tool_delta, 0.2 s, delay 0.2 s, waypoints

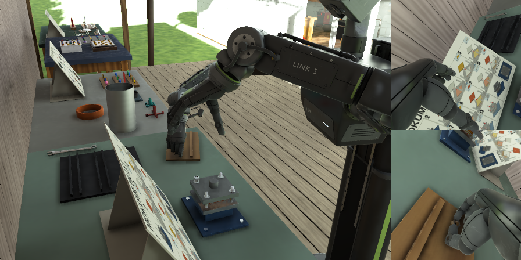R -52 613 1100, 0 100 0, -8 0 -100, 3, tips 14 27 90, 15 49 91, 5 37 57, -9 34 51, -18 34 46. L 4 306 663, 0 100 0, 98 0 -20, 81, tips 13 10 103, 18 -89 104, 3 -90 105, -11 -90 102, -24 -88 86. Base. Camera 619, 0 42 91, 100 0 0

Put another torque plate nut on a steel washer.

R519566442500500500498t500503499i500497499m500500500r501499501l500500500 L499500500500501500500 B500500500
